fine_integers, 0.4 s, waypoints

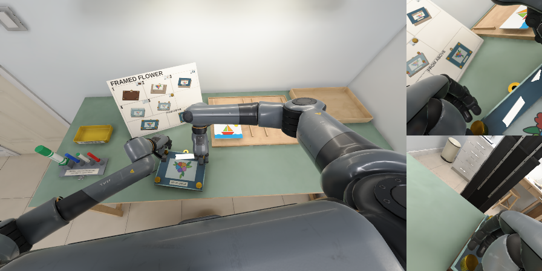R 428 -60 807, 0 1 -100, -99 13 0, 31, tips 17 23 124, 26 70 124, 6 71 125, -13 40 67. L 484 115 808, -2 -1 -100, -92 40 2, 30, tips 17 -23 123, 26 -70 125, 6 -70 125, -13 -40 66. Base. Head -9 57. Camera 119 -10 1470, 54 -8 -84, -16 -99 0
42839,-5987,80693,-20639,23557,178,3071,1681,2331,12389,2567,7046,12437,560,7059,12476,-1311,4032,6661,48361,11468,80805,17095,-26108,-86,2985,1655,-2349,12328,2562,-6998,12463,560,-6970,12466,-1309,-4004,6649,0,0,0,-1561,9960

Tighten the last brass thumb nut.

42873,-5951,80564,-25051,18965,136,3011,1690,2333,12393,2558,7053,12435,560,7051,12480,-1325,4059,6635,48437,11639,80485,22292,-22054,-3,2994,1661,-2292,12326,2552,-6992,12465,560,-6963,12469,-1326,-4071,6636,4,1,0,-1555,9960
